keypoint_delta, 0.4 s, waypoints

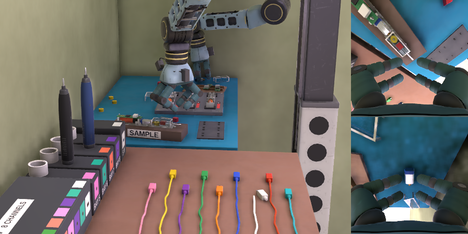R 108 524 2126, 19 98 -2, 7 0 100, 24, tips 18 -20 110, 19 20 109, -19 20 109, -19 -20 109. L 3 451 1490, 0 100 0, 82 0 57, 22, tips 19 19 109, 19 -19 109, -19 -19 109, -19 19 109. Base. Camera 526, 0 30 95, 100 0 0

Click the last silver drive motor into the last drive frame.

R500501500500499511499499489t500506500i500495500m500495500r500505500 L500500500496500498504500503t500501500i500500500m500500500r500500500
